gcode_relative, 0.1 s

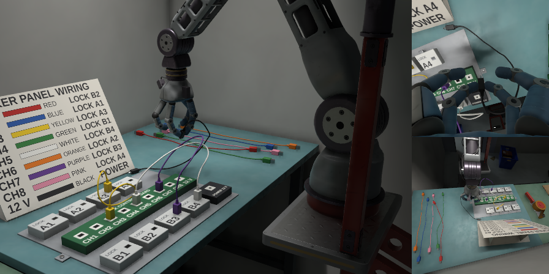R 787 -58 134, -1 -1 -100, -31 -95 1, 46, tips 18 -30 130, 18 32 130, -18 14 145, -18 -11 144. Base. Camera 50 986 533, 50 -81 -31, -85 -53 1

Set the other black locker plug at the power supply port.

G91 G1 X1.3 Y-2.4 Z5.0 A-3.5 B-2.0 C7.3 S46.2
